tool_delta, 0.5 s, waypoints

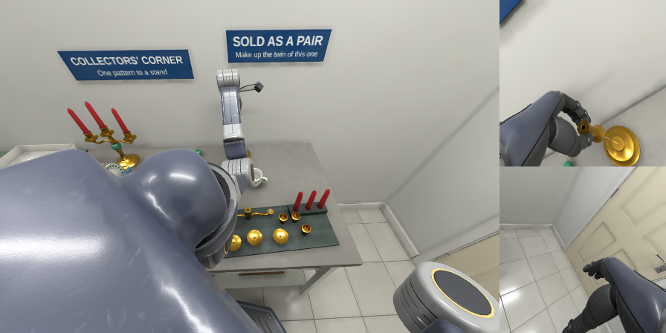R 494 471 -152, 0 100 0, 82 0 57, 96, tips 15 -12 123, 21 106 124, 4 106 125, -13 107 122, -28 104 102. L -56 430 720, 2 100 3, 7 3 -100, 13, tips 15 -30 124, 24 -59 126, 6 -59 125, -10 -43 56, -22 -42 50. Base. Head 55 46. Camera 663, 0 72 69, 100 0 0

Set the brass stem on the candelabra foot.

R501500500500500500500 L497502537500526498487t501489497i498508497m500504498r500500500l500500500 B500500500
